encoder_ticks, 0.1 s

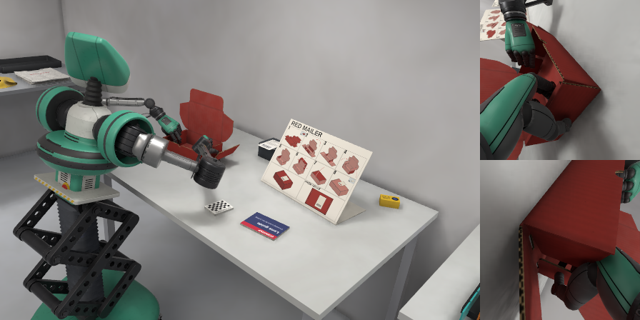R joints 68 52 -73 108 20 -29 -23, 638 -116 42, 88 -15 -44, 15 99 -5, 0, tips 17 35 107, 20 50 106, 6 45 62, -11 43 56, -22 42 51. L joints 85 50 -79 94 101 -49 -70, 589 110 35, 42 -5 -91, 11 99 -1, 24, tips 15 -27 124, 23 -66 126, 6 -66 125, -10 -41 61, -21 -39 59. Torso joints 176. Base. Camera -775 -1327 858, 73 54 -42, 62 -78 6
2822,2641,1215,3273,2271,1723,1787,0,17,35,107,20,50,106,6,45,62,-11,43,56,-22,42,51,3017,2614,1149,3114,3197,1486,1249,24,15,-27,124,23,-66,126,6,-66,125,-10,-41,61,-21,-39,59,176,0,0,2048

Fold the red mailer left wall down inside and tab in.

2819,2639,1218,3272,2265,1724,1790,0,16,41,104,21,45,103,6,45,63,-11,43,56,-21,41,51,3002,2607,1142,3101,3195,1491,1240,24,15,-27,124,23,-66,126,7,-66,125,-10,-40,69,-22,-39,59,175,0,0,2048
